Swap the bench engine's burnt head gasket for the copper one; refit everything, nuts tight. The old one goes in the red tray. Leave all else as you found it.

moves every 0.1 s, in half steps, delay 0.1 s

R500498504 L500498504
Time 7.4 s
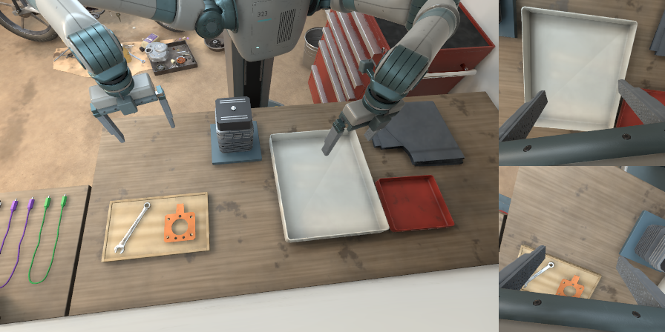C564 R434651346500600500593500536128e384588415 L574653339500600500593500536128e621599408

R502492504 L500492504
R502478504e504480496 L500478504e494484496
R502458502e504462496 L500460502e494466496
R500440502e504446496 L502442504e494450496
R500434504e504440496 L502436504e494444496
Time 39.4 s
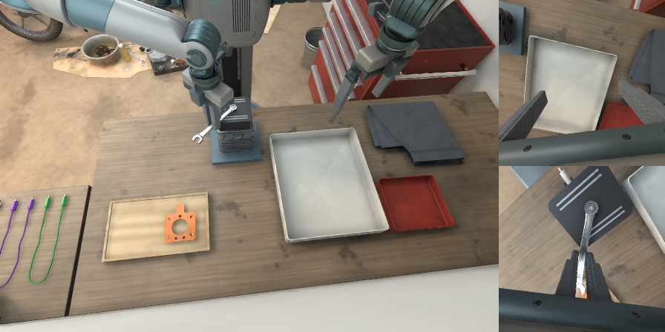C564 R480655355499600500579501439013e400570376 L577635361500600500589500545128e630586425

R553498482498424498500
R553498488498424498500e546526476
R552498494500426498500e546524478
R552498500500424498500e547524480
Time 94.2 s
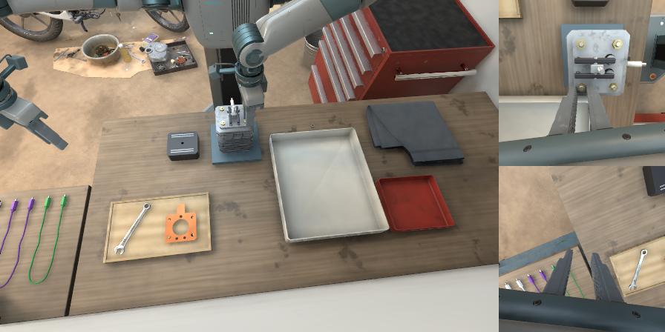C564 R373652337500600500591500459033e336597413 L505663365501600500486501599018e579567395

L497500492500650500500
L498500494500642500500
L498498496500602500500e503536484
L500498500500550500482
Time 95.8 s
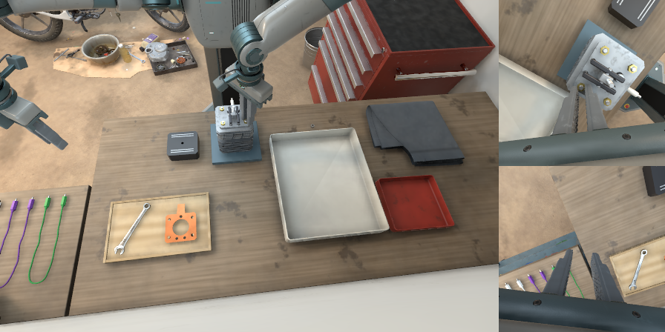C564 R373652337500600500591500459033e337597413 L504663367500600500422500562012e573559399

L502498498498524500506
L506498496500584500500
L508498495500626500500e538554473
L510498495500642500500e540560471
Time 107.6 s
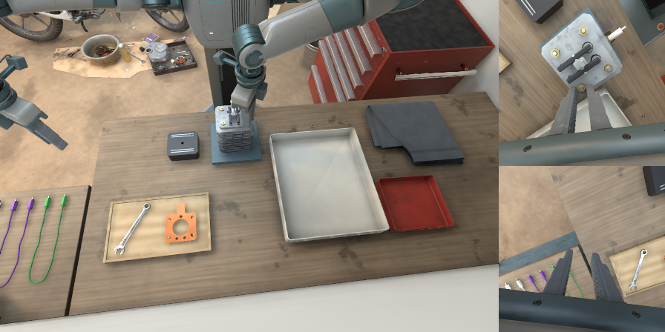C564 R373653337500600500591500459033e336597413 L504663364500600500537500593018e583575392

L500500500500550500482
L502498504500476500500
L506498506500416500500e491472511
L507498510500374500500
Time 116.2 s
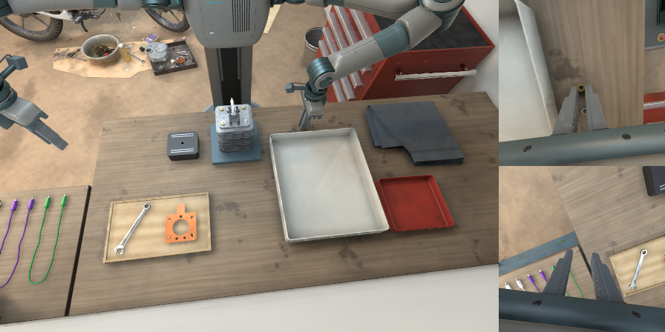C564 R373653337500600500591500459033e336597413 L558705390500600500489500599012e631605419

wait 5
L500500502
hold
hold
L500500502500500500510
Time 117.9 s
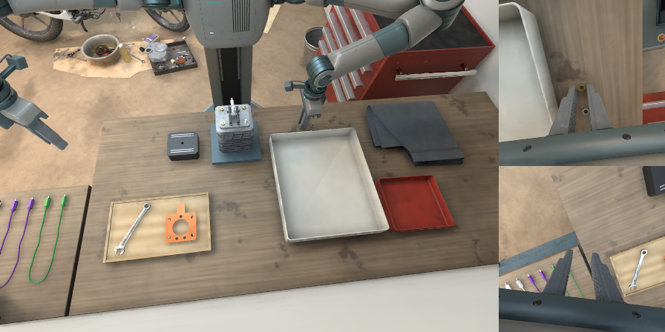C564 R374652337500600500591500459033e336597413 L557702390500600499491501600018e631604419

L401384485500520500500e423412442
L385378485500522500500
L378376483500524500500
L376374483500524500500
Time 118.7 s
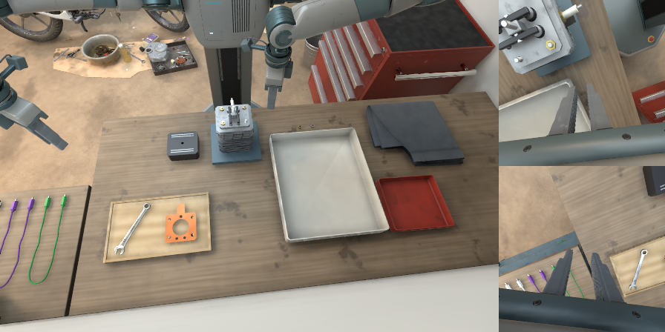C564 R373653337500600500591500459033e336597413 L523666384501600499514501599018e603577402

L356412481500524502500
L352442479500524500500
L350478479500524500500
L372508482500522502500e374512451
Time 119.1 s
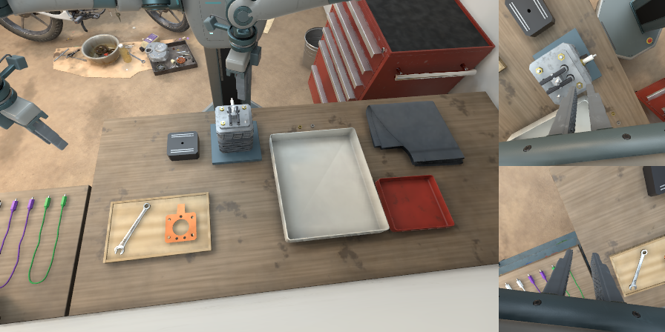C564 R373652337500600500591500459033e337597413 L497650380501600500529500596018e582568396

L407528487500518502500
L445530492498512502500
L476522498
hold
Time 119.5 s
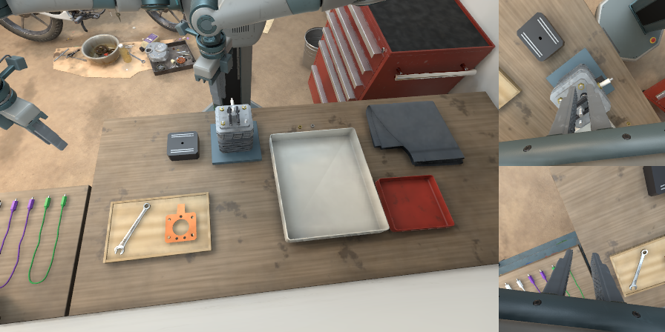C564 R373653337500600500591500459033e337597413 L482653378501600500538499592018e565570389

L500502502
hold
hold
hold
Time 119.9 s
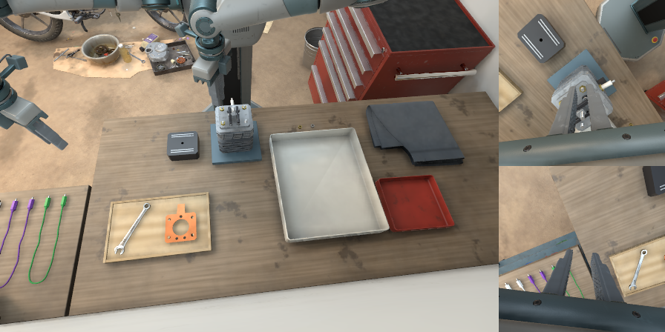C564 R373652337500600500591500459033e337597413 L481655378500600500539500592018e564570388

hold
L504498502
hold
hold
hold
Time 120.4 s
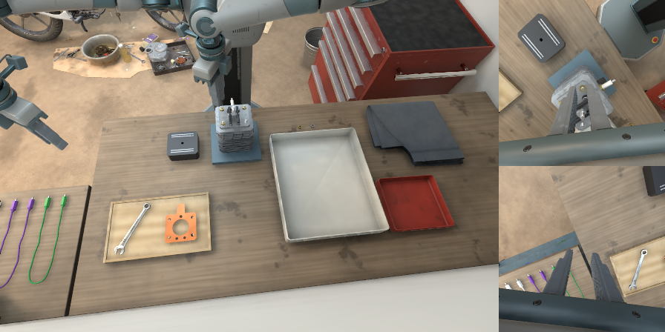C564 R373653337500600500591500459033e337597413 L481655378500600500539500592018e564570388

L502508504500502500500
L502520504500504500500
L502538504
L502546502500504500500
L502542502
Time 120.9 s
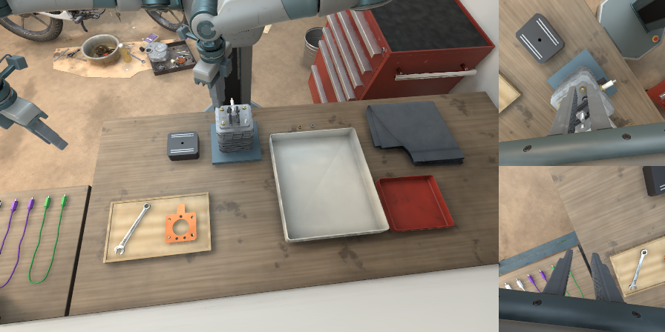C564 R373652337500600500591500459033e337597413 L482656378500600500540500592018e564572388

L502530502
L502516504
hold
hold
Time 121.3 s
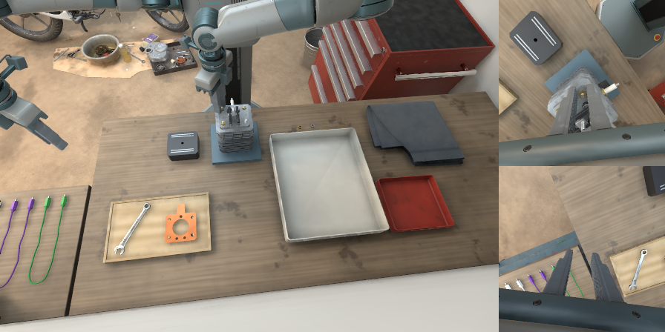C564 R373653337500600500591500459033e337597413 L482663378501600500541500591018e564575386

hold
L502498502500500502482
hold
hold
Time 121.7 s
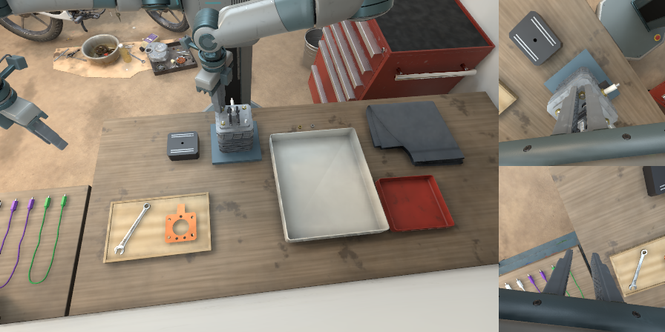C564 R373653337500600500591500459033e337597413 L482664378500600500541500591012e564576386

hold
L502498502500496500500
L502498500500472500500
L502498498500444500500e489478509
L502498496500420500500
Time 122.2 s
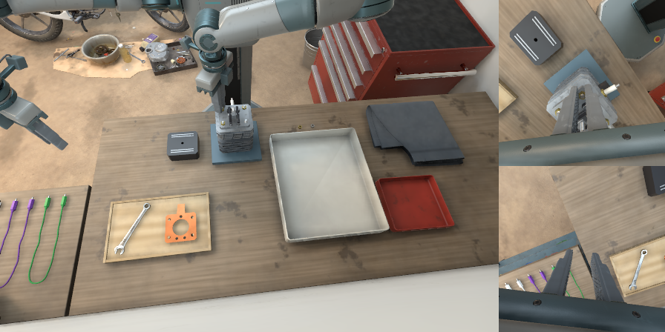C564 R373653337500600500591500459033e337597413 L482664378500600500540500592012e564576386

L502498496498414500500
L502498498498436500500
hold
L502498500
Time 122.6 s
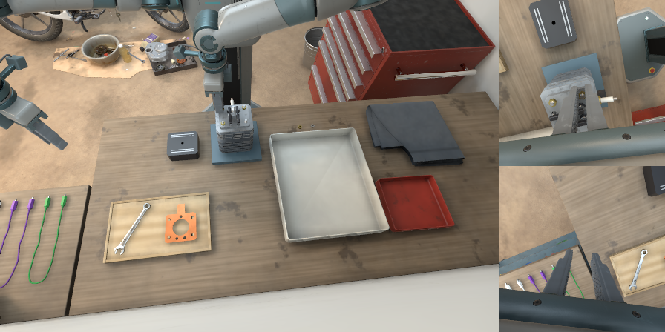C564 R373653337500600500591500459033e337597413 L481664377500600500496500600012e562571388

hold
hold
L502498498500460500500
L504498496500422500500
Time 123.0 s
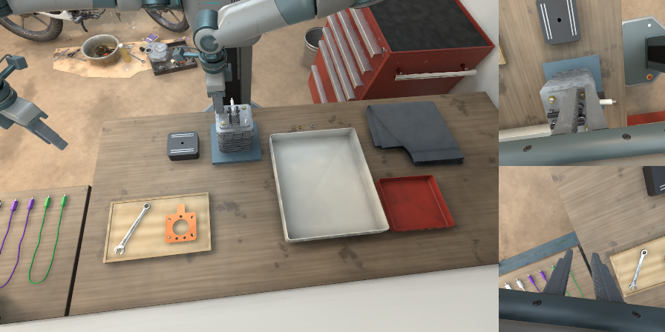C564 R373653337500600500591500459033e337597413 L481664377500600500491500600012e562570388

L506498494500390500500e477460520
L506498494500386498500
L506498496498414498500
L504498498498460498510
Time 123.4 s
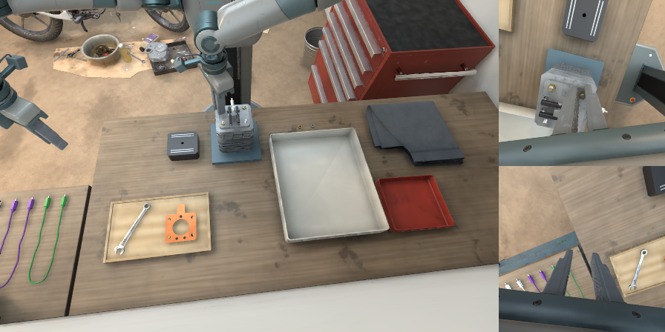C564 R373652337500600500591500459033e337597413 L482663376500600500452499588012e560565391

L502498502498528500506
L501498508500586500500
L499498512500624500500e516550473
L499498512500642500500e516554473
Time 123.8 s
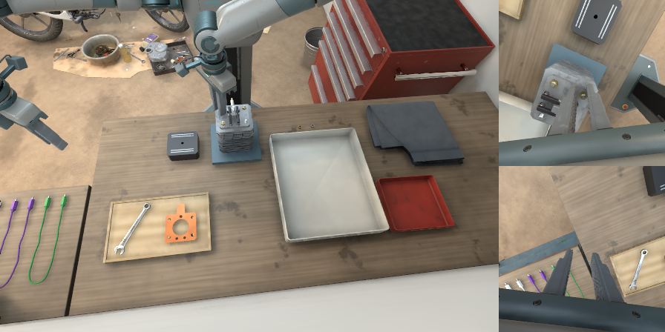C564 R373653337500600500591500459033e337597413 L482663376500600500438500579018e560565391

L501500512500648500500e516554473
L503500512500650500500e516556473
L505498512500648500500e516554475
L507498512500648500500e516556477
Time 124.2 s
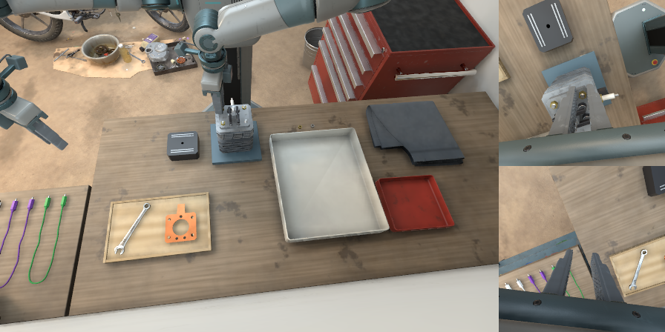C564 R373652337500600500591500459033e337597413 L482663377500600500522500598018e563573387

L509498509500648500500e516554479
L509500507500642500500e515548483
L506500506500604500500e509536487
L504500504500552500482
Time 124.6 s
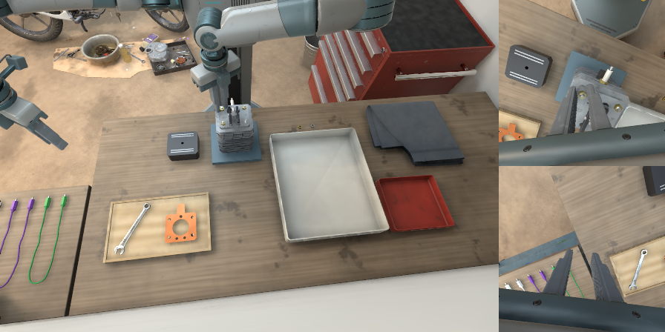C564 R373653337500600500591500459033e336597413 L483663379500600500586500551018e566581383

L500498502500476500500
L498498500500414500500
L496498498500374500500e481460513
L496498496500358500500
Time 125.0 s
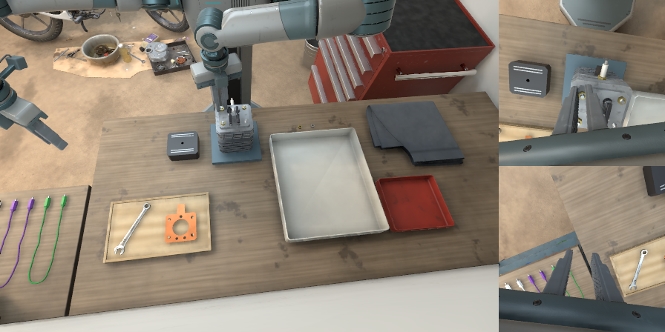C564 R373653337500600500591500459033e336597413 L482664379500600500589500546012e566582383

L498498494500352500500
L498498494500350500500e477450520
L499498492500350500500
L501496492498350500500
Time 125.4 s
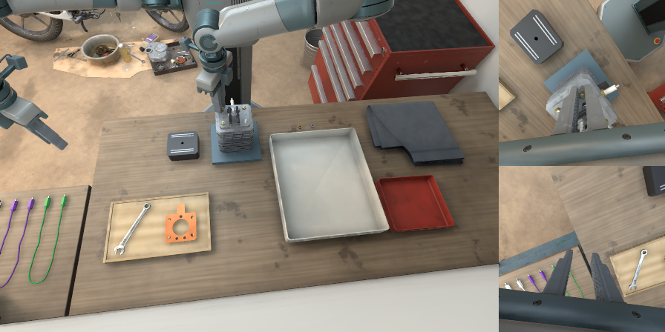C564 R373652337500600500591500459033e337597413 L482664378500600500528500596012e564575386

L503496492498352500500e476448526
L505496492498358500500e474448528
L506496494498398500500
L504496498498442500500
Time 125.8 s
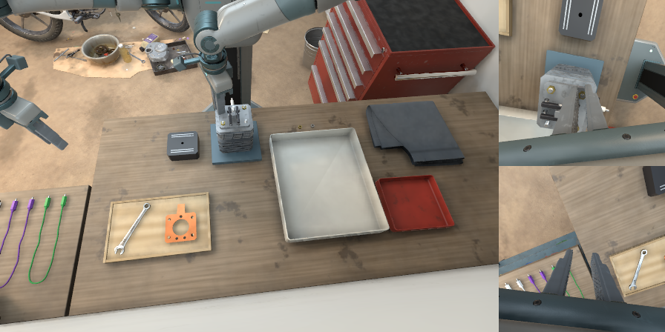C564 R373652337500600500591500459033e337597413 L482663376500600501448499586012e560566390

hold
hold
hold
hold
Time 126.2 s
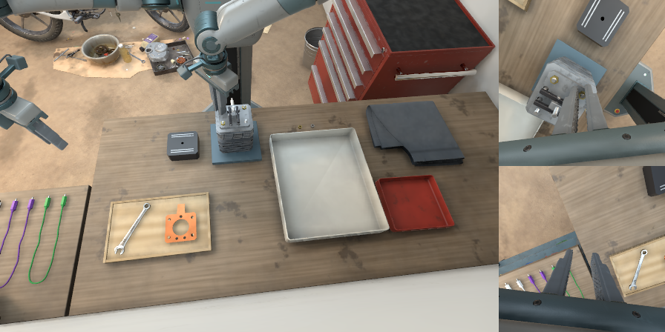C564 R373653337500600500591500459033e337597413 L482663376500600500428500570012e559563392

L500498502498548500510
L498498506498594500506
L499498510500632498500e516552471
L501498512500644500500e514556471
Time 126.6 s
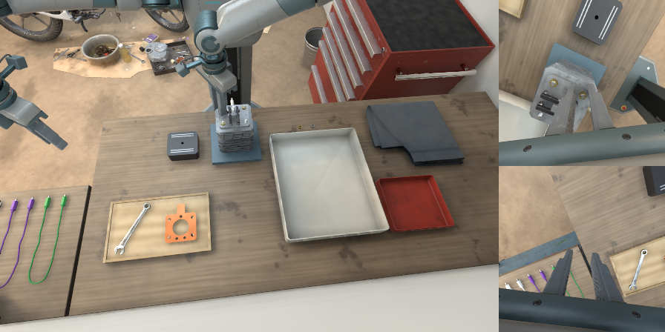C564 R373652337500600500591500459033e337597413 L482663376500600500443500582018e560565391

L501498512500648500500e516554473
L503498512500650500500e518556475
L505498512500650500500e516556475
L507498512500650500500e514556477
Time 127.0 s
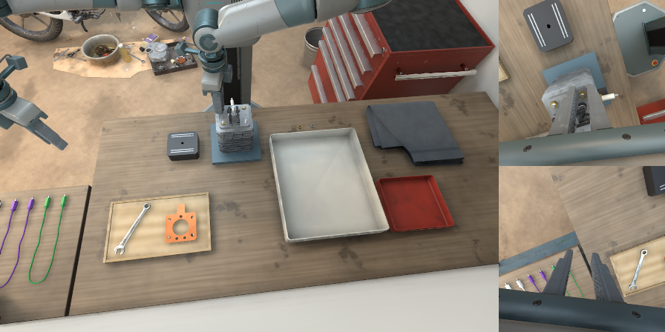C564 R373652337500600500591500459033e336597413 L482663377500600500521500598018e563573387

L509500509500650500500e516554479
L509500509500642500500e515552481
L508500505500602500500e509536487
L504498504500550500482
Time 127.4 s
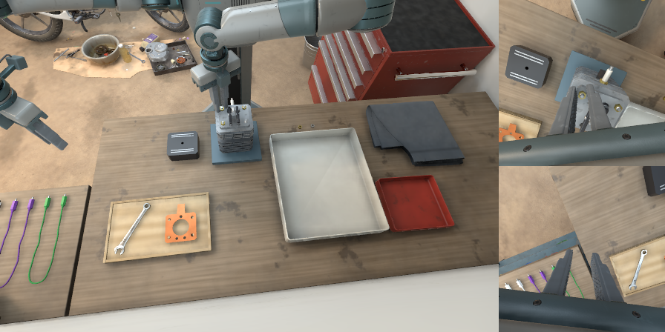C564 R373653337500600500591500459033e336597413 L482663379500600500581500558018e566582383

L500498500500476500500
L498498500500416498500
L496498498500374500500e483460513
L496498496500358500500
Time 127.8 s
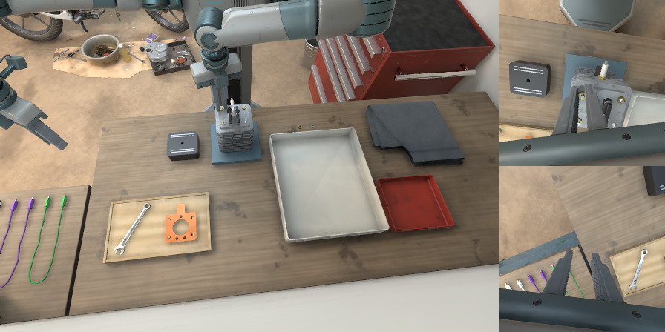C564 R373653337500600500591500459033e336597413 L483663379500600500592500539012e567582383

L498498494500352500500
L500498494500350500500e477452520
L501498492500350500500
L503498492498350500500
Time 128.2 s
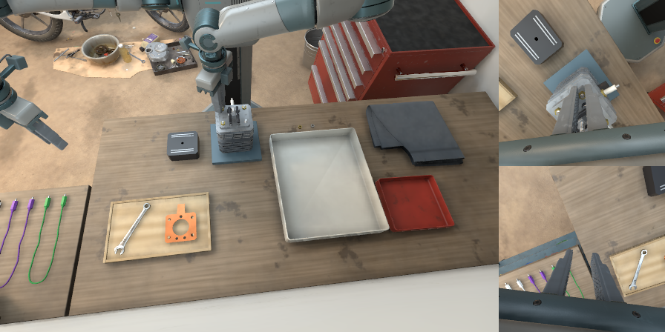C564 R373652337500600500591500459033e337597413 L482663378500600500539500592012e564575386

L505498492498350500500e476448526
L506498494498358500500e474446528
L506498496498398500500
L504498498498450500510
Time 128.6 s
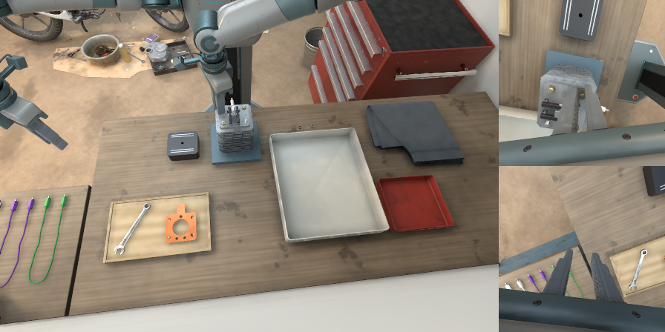C564 R373652337500600500591500459033e337597413 L482663376500600500448500586012e561566390

L502498502500524498506
L500498506500584498500
L499498510500626500500e514550473
L499498512500642500500e518552473
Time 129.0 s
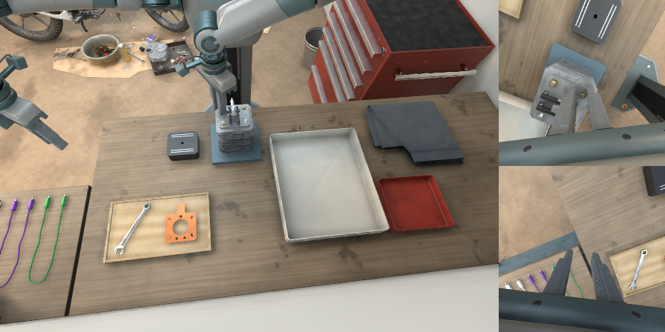C564 R373653337500600500591500459033e337597413 L482663376500600500444500583018e560566390

L501498512500648500500e518554473
L503498512500648500500e518554475
L505498512500650500500e516554477
L507498512500650500500e516554479
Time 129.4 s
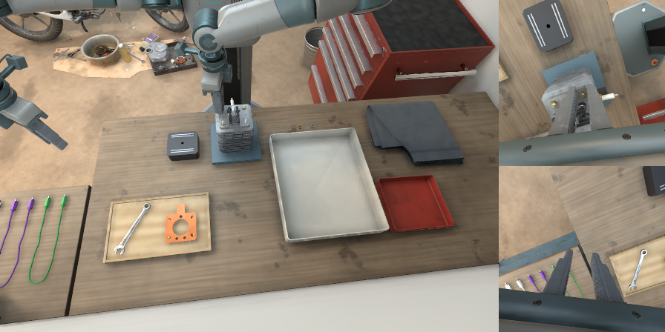C564 R373652337500600500591500459033e337597413 L482663377500600500511500599018e563574386

L509498509500650500500e516554479
L509500507500642500500e515550481
L508500505500602500500
L504500504500550500482
